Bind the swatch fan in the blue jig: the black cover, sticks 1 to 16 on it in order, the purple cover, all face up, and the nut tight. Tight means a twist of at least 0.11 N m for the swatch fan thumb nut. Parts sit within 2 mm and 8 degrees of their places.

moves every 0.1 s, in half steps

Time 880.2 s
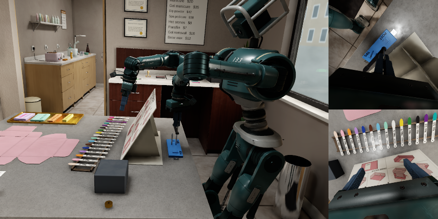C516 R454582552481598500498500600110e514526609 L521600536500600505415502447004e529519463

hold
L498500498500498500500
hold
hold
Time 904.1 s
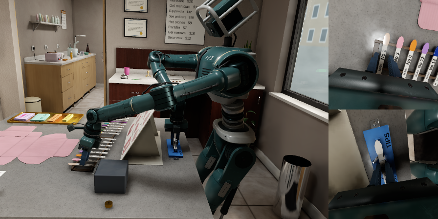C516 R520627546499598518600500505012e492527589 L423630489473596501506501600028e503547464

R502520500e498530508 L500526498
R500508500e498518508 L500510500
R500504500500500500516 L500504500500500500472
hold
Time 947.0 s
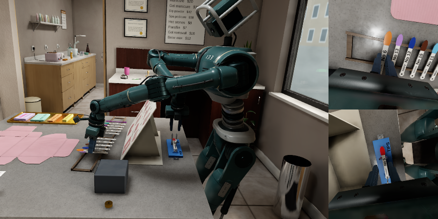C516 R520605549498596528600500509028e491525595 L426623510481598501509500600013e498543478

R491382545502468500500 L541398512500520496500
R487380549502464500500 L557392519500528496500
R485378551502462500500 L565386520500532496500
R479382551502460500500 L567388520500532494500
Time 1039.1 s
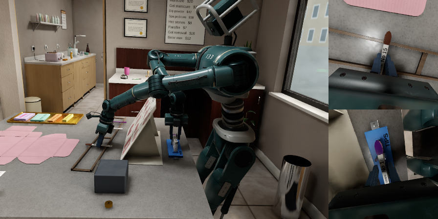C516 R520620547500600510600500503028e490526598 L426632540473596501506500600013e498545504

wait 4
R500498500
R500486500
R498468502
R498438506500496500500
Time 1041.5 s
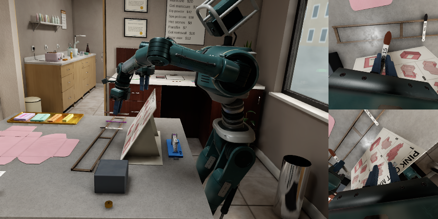C516 R474566581496600503552500585028e504509649 L449586541481598507538500593013e499508478

R394572544500464500500 L574388502498530492500
R402584542500468500500 L580392503498530492500e532436470
R410592539500472498500 L586400505498530494500
R414596541500474498500 L599418506498534498500
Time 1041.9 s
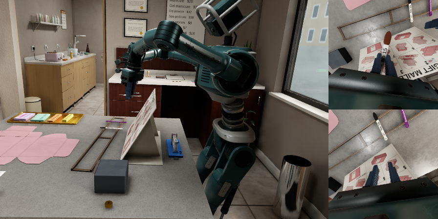C516 R454582590498600501531500595028e501519648 L466564542487599509556500583013e505494471

R416598539500476498500 L611440507500536500500
R414600539500476500500 L621468511504536504500e532470464
R418600537500476500500 L627492512508534506500e528478468
R428594534500480500500 L627516514510534505500e521488475
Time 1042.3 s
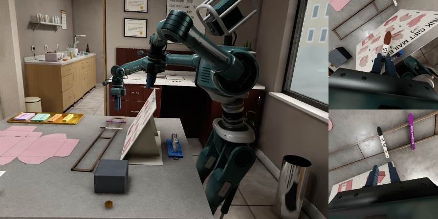C516 R436601599499600500514500599028e497530640 L490556544486598515575501566013e512488463

R442588528500484500500 L625536516510536505500
R463568516500490500500 L613562515510538505500
R484546505 L597584516508540504500
R496524500 L569604514506542502500e462544528
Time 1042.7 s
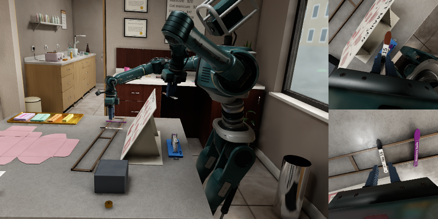C516 R428615603500600500506500600028e494539631 L514567547487596525590500543013e511490463

R498512500 L545618511502542500500e454560535
L525628509500540498500e452576539
L510628507498538498500
L502618506498532500500
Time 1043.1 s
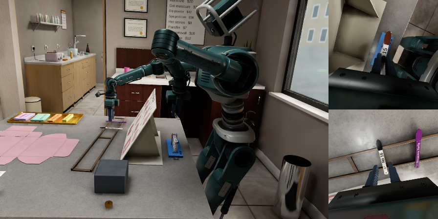C516 R428616603500600500506500600028e494540631 L520593549496596528599499515013e501505471

L502602504498524500500
L502572502500514500500
L500544500
L500522500
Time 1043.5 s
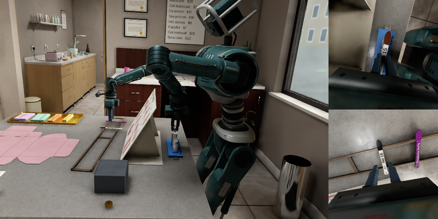C516 R428617603500600500506500600028e494540631 L521610549500596528600499503013e498517474

hold
hold
hold
hold
L502504494
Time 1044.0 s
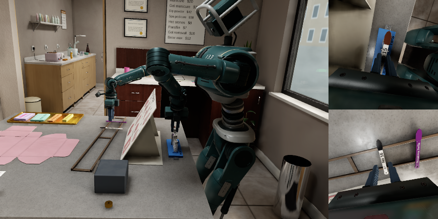C516 R428617603500600500506500600028e494540631 L521611549499596528600499504013e497518475

R500500500500498500500 L505510488
L505512488
L504512492
L502510496
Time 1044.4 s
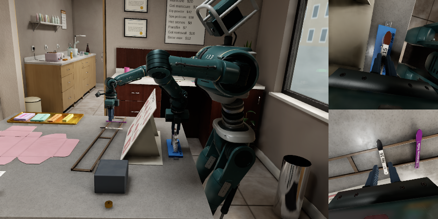C516 R428617603500600500505500600028e494540631 L522613547500596528600499504013e498520473

L500510498
L498508500
L500508500
L500508500
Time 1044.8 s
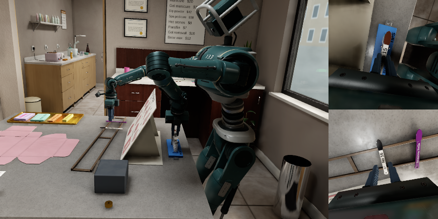C516 R428617603500600500505500600028e494540631 L522615547500596528600499504013e497521473

L500508500
L500510500
R500500500 L500512500
L500510500
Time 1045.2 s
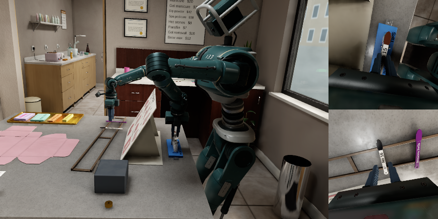C516 R428617603500600500505500600028e494540631 L521616547499596527600499504013e497522474

hold
hold
hold
L500498500
L500490502
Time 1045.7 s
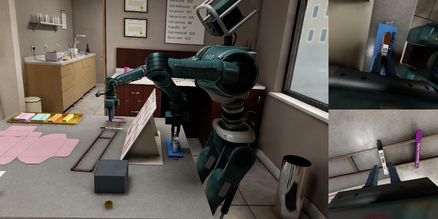C516 R428617603500600500505500600028e494540631 L521616547499596528600499504013e497523473

L500482504
L500480508
L499482512
L499486514
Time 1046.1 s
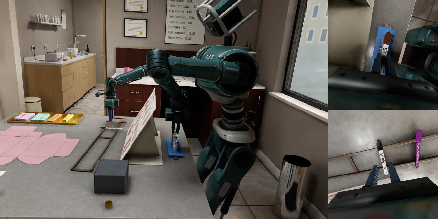C516 R428616603500600500505500600028e494540631 L521612549499596528600499504013e497520474

hold
hold
hold
L500502496504500500500
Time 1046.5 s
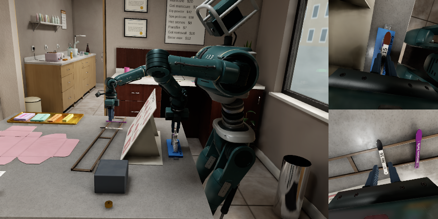C516 R428616603500600500505500600028e494540631 L521612549500596528600499504013e497519475

L500504494508498500500
L501506490510498499500
L501506490510500501500
L502506492508500502500
